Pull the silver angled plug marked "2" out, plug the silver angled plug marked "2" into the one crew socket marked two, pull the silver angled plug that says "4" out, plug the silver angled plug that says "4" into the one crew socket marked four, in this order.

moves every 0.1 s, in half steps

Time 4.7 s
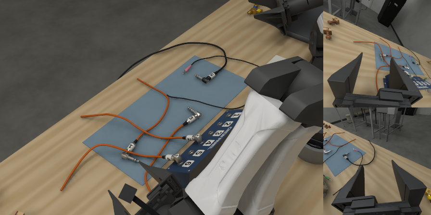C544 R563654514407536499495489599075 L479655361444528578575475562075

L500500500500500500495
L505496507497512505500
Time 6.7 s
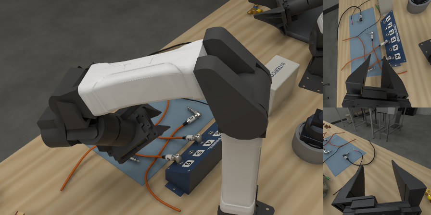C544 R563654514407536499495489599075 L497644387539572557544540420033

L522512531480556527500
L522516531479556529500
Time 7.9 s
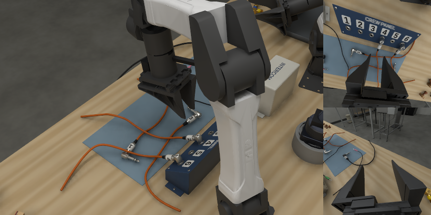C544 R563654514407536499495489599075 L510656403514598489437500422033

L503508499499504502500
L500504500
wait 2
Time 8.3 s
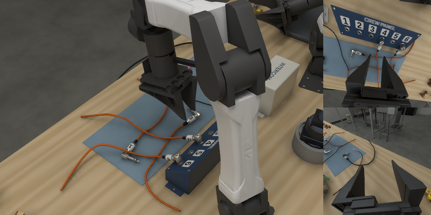C544 R563654514407536499495489599075 L510656403514598489436500423033

L499504497
L502520492498502496500
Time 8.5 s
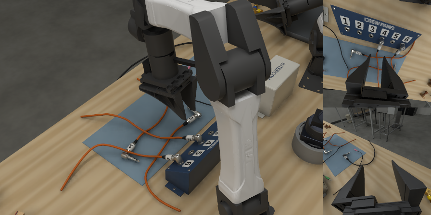C544 R563654514407536499495489599075 L510656403514598489437500423033

L509534484493504492500
L510544478493506489500
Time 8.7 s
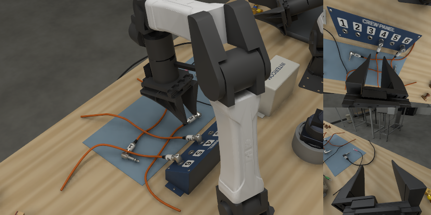C544 R563654514407536499495489599075 L511658402516598488436501423033

L510546478494506490500
L514544480496506491500
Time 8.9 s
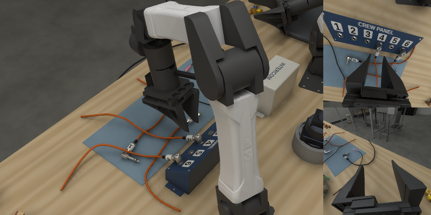C544 R563654514407536499495489599075 L512664399519597484434501425033

L516538484497506494500
L511528488
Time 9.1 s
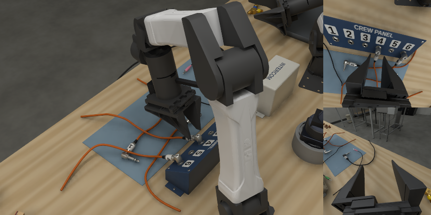C544 R563654514407536499495489599075 L514667398521596483432502426033

L511520493
hold
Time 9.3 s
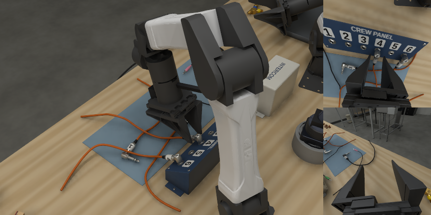C544 R563654514407536499495489599075 L514669397522596482432502426033

hold
L502500501502500501500
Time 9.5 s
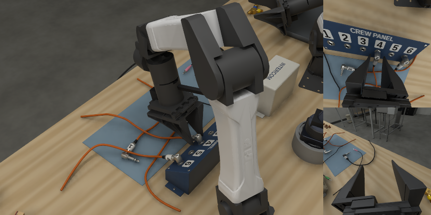C544 R563654514407536499495489599075 L515670397522596482432501427033

L502500501502500501467
hold
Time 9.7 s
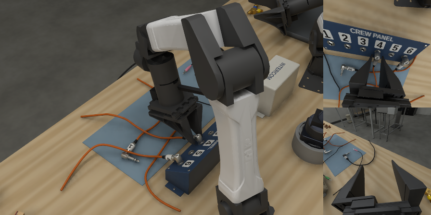C544 R563654514407536499495489599075 L515670397522596482432501426014

hold
hold
L502500501502500501500
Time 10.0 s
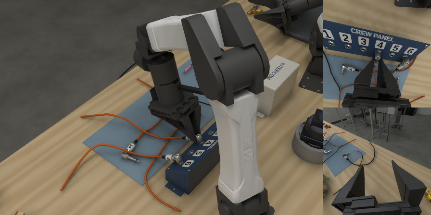C544 R563654514407536499495489599075 L515670397522596482432502426013

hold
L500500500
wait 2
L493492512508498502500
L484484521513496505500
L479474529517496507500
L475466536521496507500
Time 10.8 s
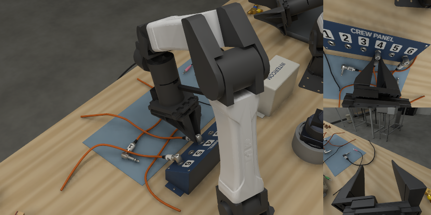C544 R563654514407536499495489599075 L515669397522596483433502426013

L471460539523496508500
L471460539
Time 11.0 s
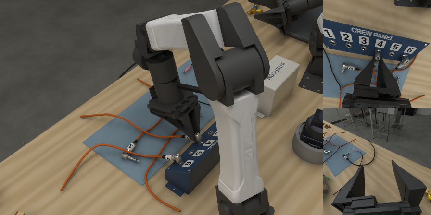C544 R563654514407536499495489599075 L514668397522596484433503426014

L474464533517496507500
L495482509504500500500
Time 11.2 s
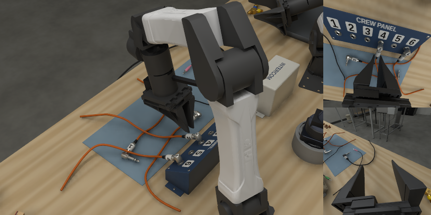C544 R563654514407536499495489599075 L510665401519598490434505425014

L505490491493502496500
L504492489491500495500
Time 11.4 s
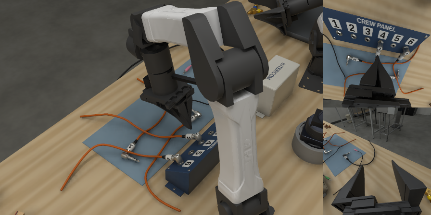C544 R563654514407536499495489599075 L511664401520597488433504426000

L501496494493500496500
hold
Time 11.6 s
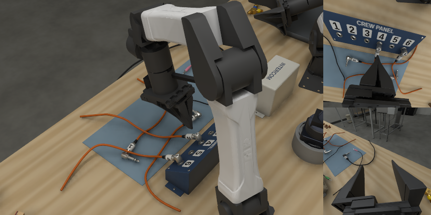C544 R563654514407536499495489599075 L511664400521597486433503426000

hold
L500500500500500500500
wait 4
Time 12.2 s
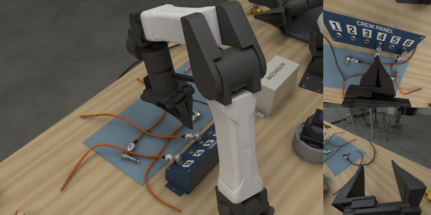C544 R563654514407536499495489599075 L511664400521597485433503426000

L500500500500500500532
hold
